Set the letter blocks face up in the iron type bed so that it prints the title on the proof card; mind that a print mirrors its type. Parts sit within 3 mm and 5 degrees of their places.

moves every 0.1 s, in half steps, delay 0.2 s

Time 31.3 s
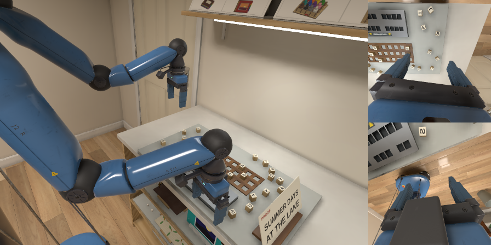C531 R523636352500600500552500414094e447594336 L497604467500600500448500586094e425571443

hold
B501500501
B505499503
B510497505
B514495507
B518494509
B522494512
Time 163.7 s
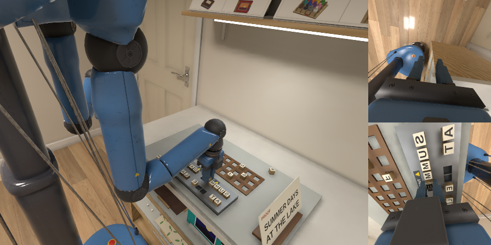C531 R531657402500600500424500434019e469615355 L390651510500600500575500566034e399615434

R500502500
hold
hold
R500500500500500500515
hold
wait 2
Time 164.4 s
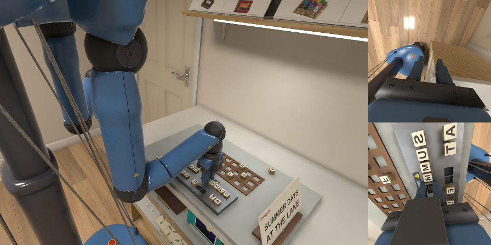C531 R531659402500600500424500434019e469615354 L390651510500600500575500566034e399615434

hold
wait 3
R500480500
R503462501
R517460504500504500500
R536468509500512500500
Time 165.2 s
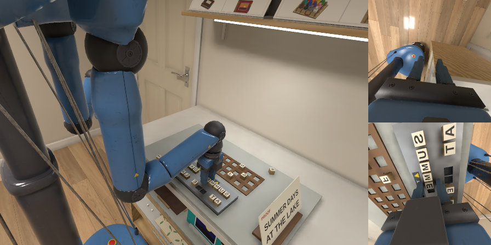C531 R531657402500600500424500434034e469615355 L391651510500600500575500566034e399615434

R571482521500522500500
R603496529500530500500
R619500533500534500500
R624500534500536500500
R624498534499538498500
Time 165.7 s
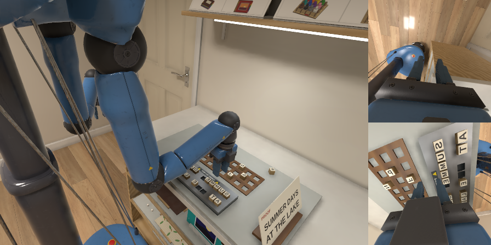C531 R546651406500600500415500447034e483614364 L390651510501600500575500566034e399615434

R621498533499538498500
R621498533501536497500
R619498533501536497500
R610502531502532499500
R595506526502528499500
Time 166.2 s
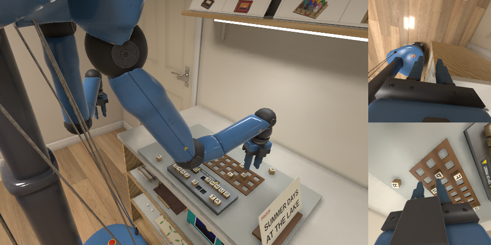C531 R580651416500600500402499480034e511602378 L390651510500600500575500566034e399615434

R570512519499522498500
R544518512499514498500
R520516507501506497500
R506506504
hold
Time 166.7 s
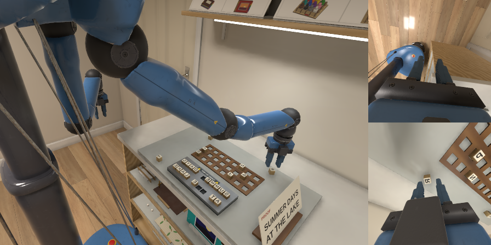C531 R603654422499600499400499503034e533581387 L391651510500600500575500566034e399615434

R500500500
hold
R500510500
R500520500
R500526500
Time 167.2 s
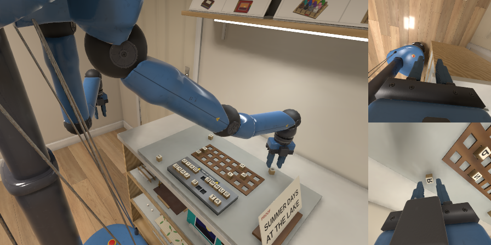C531 R604654422500600500400500504034e534580387 L390651510500600500575500566034e399615434

R500528500
R500518500
R500506500
hold
R500500500500500500466
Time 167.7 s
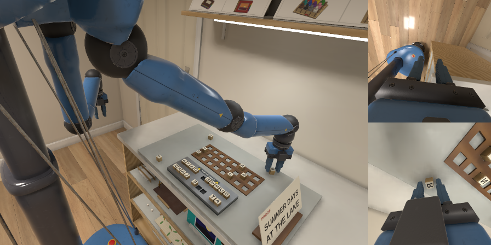C531 R604661422500600500400500504034e536577388 L391651510500600500575500566034e399615434

hold
hold
hold
hold
hold
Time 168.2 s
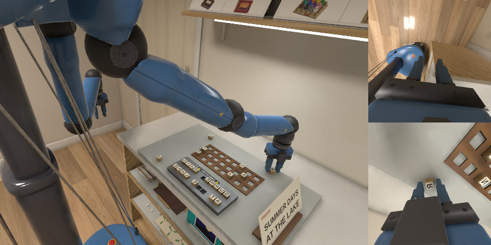C531 R604661422500600500400500504034e537576388 L391651510500600500575500566034e399615434

hold
hold
R501470502
R498446501
R481452497500496500500
R464468491500490500500
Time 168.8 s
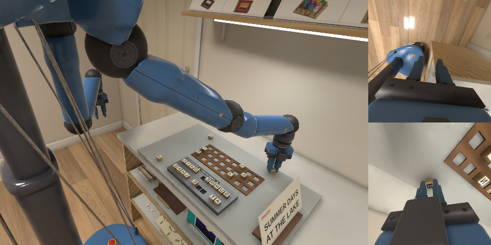C531 R604658422500600500400500504019e535578388 L391651510500600500575500566034e399615434

R438486486498482501500
R413496482499476503500
R396500478501472502500
R389502476500468500500
R386502475498468501500
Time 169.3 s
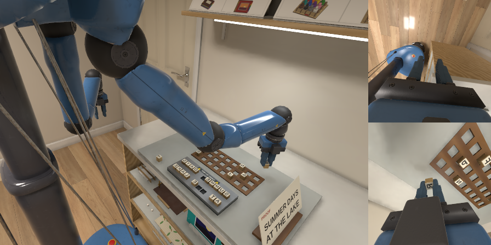C531 R592651420500600500400500491019e521595382 L391651510500600500575500566034e399615434

R386502475499468503500
R385502478499468503500
R385502478499468503500
R389502476499468503500
R393502477499470503500
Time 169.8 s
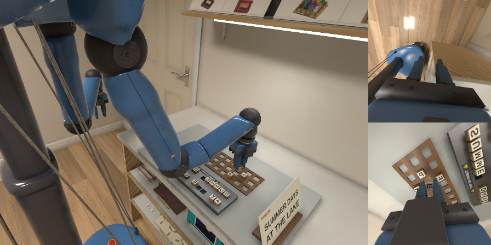C531 R561650414501600500408501462019e495610371 L390651510500600500575500566034e399615434

R406502480499474503500
R420502483500478500500
R438506486500484500500
R458510491499488503500
R476508495499492503500
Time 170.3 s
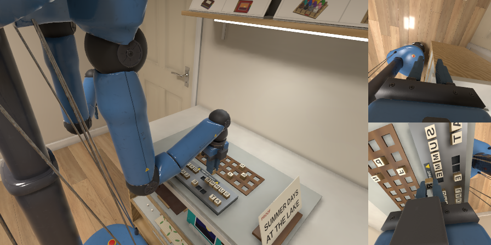C531 R534651408501600500421501439019e475615359 L390651510500600500575500566034e399615434

R490506497
R496504500
hold
hold
hold
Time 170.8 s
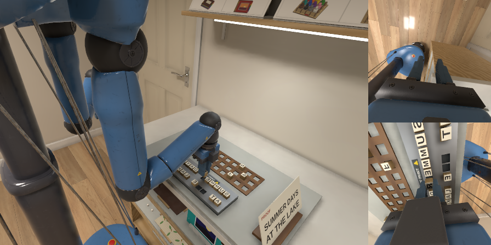C531 R527653407500600500424500434019e470615355 L391651510500600500575500566034e399615434

hold
R502510499
R502520499500498500500
R500522500
R500518500
R500516500502500499500
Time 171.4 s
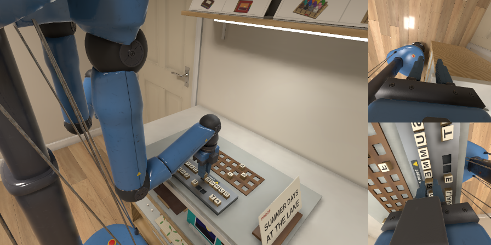C531 R527655407500600500425499434019e470615355 L391651510500600500575500566034e399615434

R500514500
R500508500
hold
hold
R500500500500500500515
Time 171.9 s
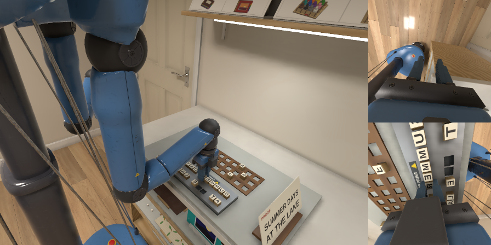C531 R527659407500600500425500434019e469615354 L390651510500600500575500566034e399615434

hold
hold
hold
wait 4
R499480498
R501462502
